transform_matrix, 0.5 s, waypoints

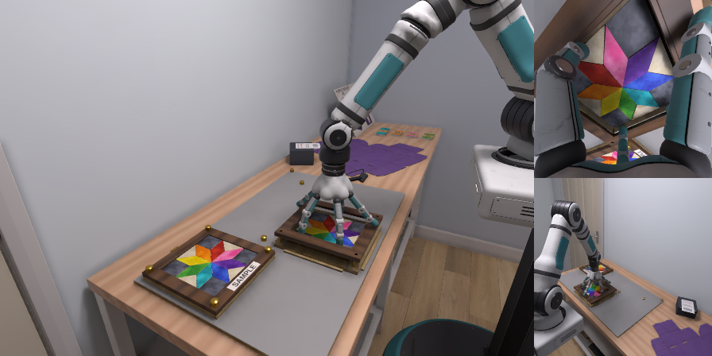R 489 210 62, 0 0 -100, 8 100 0, 155, tips 0 -82 147, 110 -35 132, 52 71 147, -51 71 147, -112 -36 130. Base. Camera 296 937 520, 43 -81 -40, -89 -46 -3
matrix: -0.997 0.077 -0.003 0.489 0.077 0.997 0.005 0.210 0.004 0.004 -1.000 0.062; gripper: 0.155; thumb: 0.000 -0.082 0.147; index: 0.110 -0.035 0.132; middle: 0.052 0.071 0.147; ring: -0.051 0.071 0.147; little: -0.112 -0.036 0.130
base: 0.000 0.000 0.000

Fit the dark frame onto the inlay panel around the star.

matrix: -0.997 0.081 -0.005 0.490 0.081 0.997 -0.008 0.213 0.005 -0.008 -1.000 0.061; gripper: 0.158; thumb: 0.000 -0.100 0.140; index: 0.113 -0.036 0.129; middle: 0.059 0.086 0.139; ring: -0.056 0.082 0.142; little: -0.114 -0.037 0.128
